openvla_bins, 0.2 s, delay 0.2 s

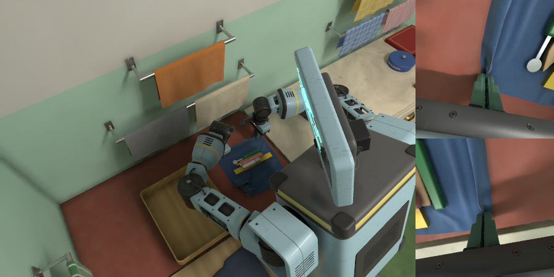R 239 -17 1444, 3 56 83, -54 -69 49, 2. L 55 81 1394, 3 55 83, 54 69 -48, 3. Base. Camera 1220, -3 -55 -83

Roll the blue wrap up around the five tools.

129 126 123 128 128 128 0 128 125 120 128 129 128 12 128 128 128
